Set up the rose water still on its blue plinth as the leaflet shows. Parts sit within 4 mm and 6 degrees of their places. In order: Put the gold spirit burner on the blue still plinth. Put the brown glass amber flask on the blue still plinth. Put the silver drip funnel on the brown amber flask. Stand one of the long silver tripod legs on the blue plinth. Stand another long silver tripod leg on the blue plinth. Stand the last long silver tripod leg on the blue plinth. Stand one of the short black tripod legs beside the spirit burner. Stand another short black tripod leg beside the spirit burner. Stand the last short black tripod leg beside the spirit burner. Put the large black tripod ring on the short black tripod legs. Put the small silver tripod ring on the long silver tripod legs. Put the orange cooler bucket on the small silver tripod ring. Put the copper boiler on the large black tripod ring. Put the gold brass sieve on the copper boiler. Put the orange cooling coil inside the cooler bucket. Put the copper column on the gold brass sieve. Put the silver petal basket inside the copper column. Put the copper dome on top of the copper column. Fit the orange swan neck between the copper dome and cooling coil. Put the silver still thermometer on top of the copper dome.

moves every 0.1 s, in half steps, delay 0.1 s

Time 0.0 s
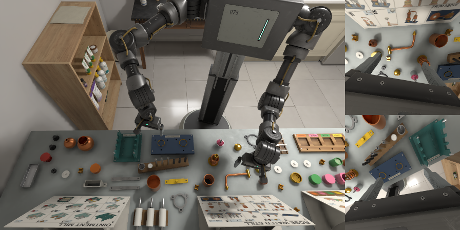C557 R474710362500600500404500527110e452619413 L596724318500600500404500527110e626682389

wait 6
B500500499
B500500494
B500500486
B500500477
R498500502 B500500469
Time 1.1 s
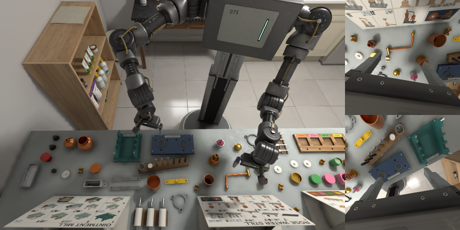C557 R473710364500600500404500529110e451619415 L594724318500600500404500529110e625682388

R498500504 L496498501 B500500462
R498500504 B500500455
B500500448
B500500442
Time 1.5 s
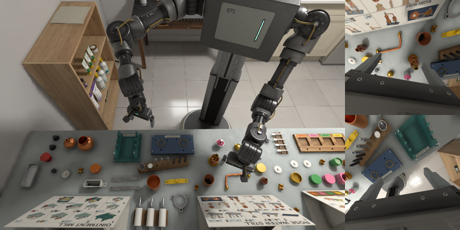C557 R461710378500600500408500539110e445619432 L576724318500600500408500539110e615682385

L498500502 B500500437
B500500432
R500500502 B500500428
B500500424
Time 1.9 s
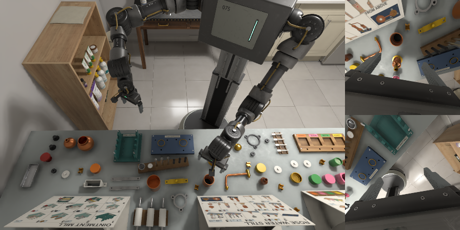C557 R445710404500600500417500556110e440619460 L546724324500600500417500556110e597682382

R500498502 B500500420
B500500419
B500500419
B500500417
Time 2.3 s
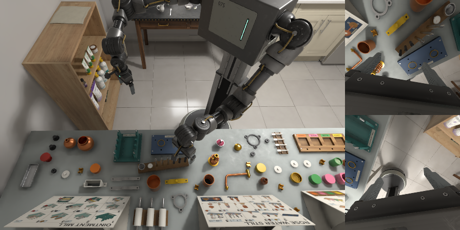C557 R433710441500600500433500574110e441619496 L512724339500600500433500574110e576682383

B500500419
R502500500 B500500420
B500500422
B500500425
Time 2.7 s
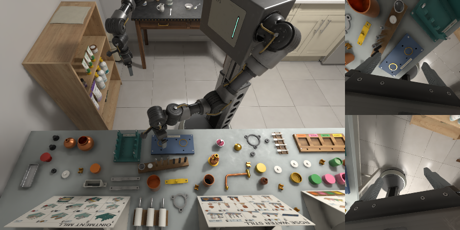C557 R430710481500600500453500588110e451619533 L481724362500600500453500588110e554682389

B500500429
B500500433
B500500439
B500500445
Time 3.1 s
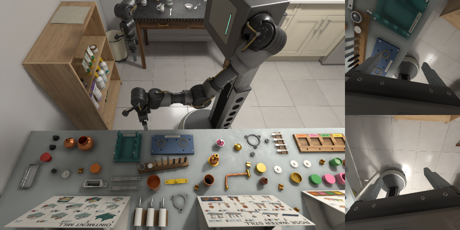C557 R435710516500600500474500596110e468619562 L460724389500600500474500596110e536682399

R500498498 B500500451
B500500458
L500500496 B500500466
R499500496 L500500496 B500500473
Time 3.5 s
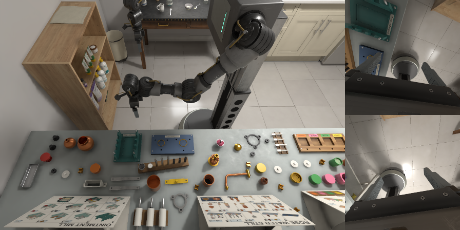C557 R444710539500600500489500599110e483619579 L449724410500600500489500599110e526682408

B500500480
L502500498 B500500489
R500500498 L502500496
B501500500
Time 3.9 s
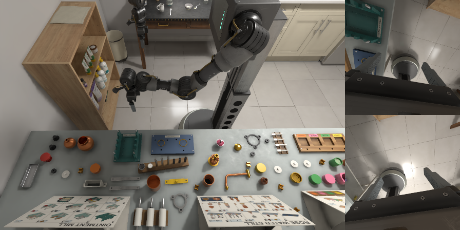C557 R448710548500600500495500600110e489619586 L445724419500600500495500600110e522682412

B502500501
B503500501
B504500501
B506500500
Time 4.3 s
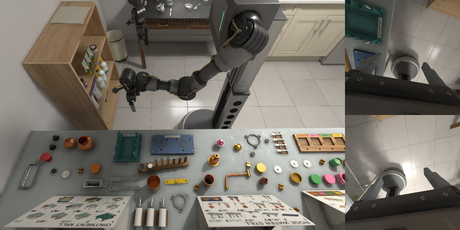C557 R447710547500600500495500600110e489619585 L445724418500600500495500600110e521682412

B507500500
B507500500
B508500500
B509500500
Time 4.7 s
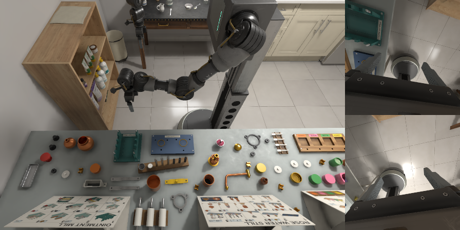C557 R444710547500600500495500600110e486619585 L442724418500600500495500600110e518682412

B509500500
B509500500
B510500500
L500500500 B511500500
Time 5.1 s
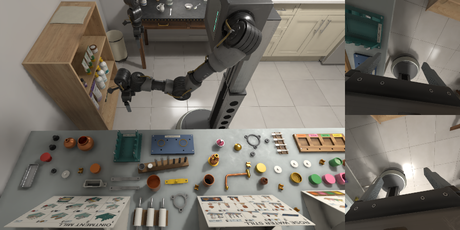C557 R441710547500600500495500600110e482619585 L438724418500600500495500600110e514682412

B511500500
B510500500
B510500500
B510500500
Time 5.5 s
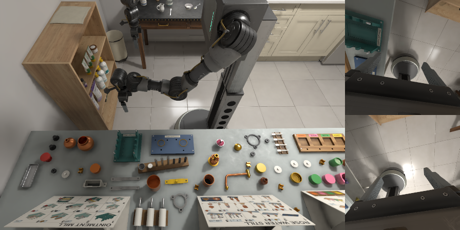C557 R436710547500600500495500600110e477619585 L433724417500600500495500600110e510682411

B510500500
B509500500
B508500501
B508500501
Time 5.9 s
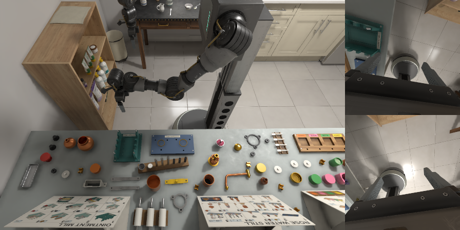C557 R432710547500600500495500600110e473619585 L429724417500600500495500600110e506682411

B507500500
B506500500
B505500500
B503500500
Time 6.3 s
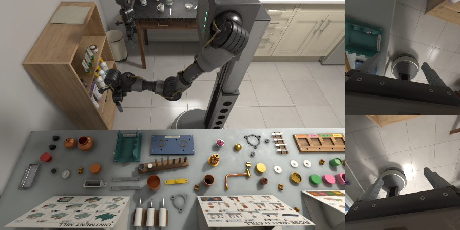C557 R428710546500600500495500600110e470619584 L426724417500600500495500600110e503682411

B502500500
hold
hold
hold
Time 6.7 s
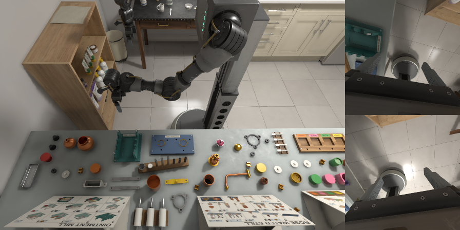C557 R427710546500600500495500600110e469619584 L425724417500600500495500600110e501682411

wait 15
B500500499
B500500496
B500500495
hold
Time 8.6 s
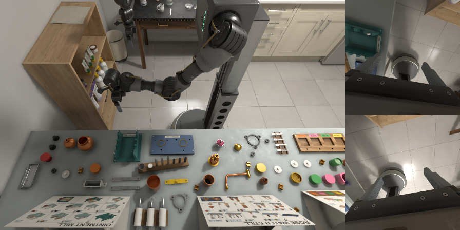C557 R428710547500600500495500600110e469619585 L425724417500600500495500600110e501682411

hold
hold
hold
hold
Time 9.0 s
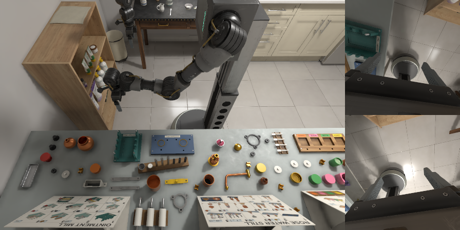C557 R428710548500600500496500600110e470619585 L424724418500600500496500600110e501682412

hold
hold
hold
hold
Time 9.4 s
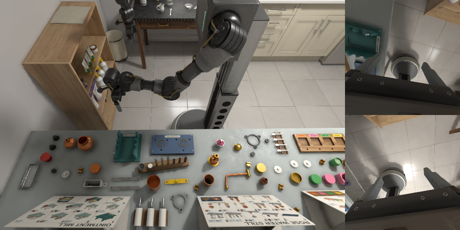C557 R428710548500600500496500600110e470619585 L424724418500600500496500600110e501682412

hold
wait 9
B496500500
B485500500
B470500500
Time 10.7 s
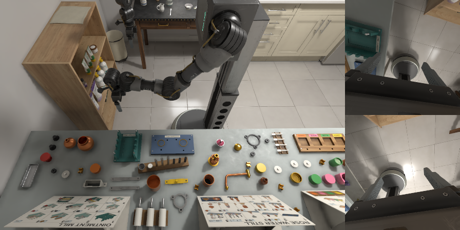C557 R428711548500600500496500600110e470619585 L425724418500600500496500600110e502682412

B462500500
B463500500
B474500500
B490500497
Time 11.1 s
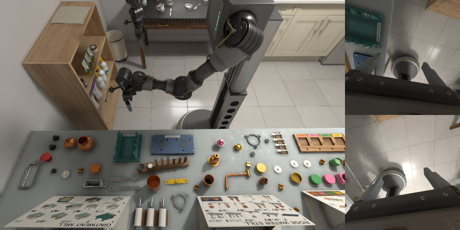C557 R444710548500600500496500600110e484619586 L440724419500600500496500600110e516682412

B500500488
B502500472
R496504503 L494504503 B501500457
R513494508 B500500444
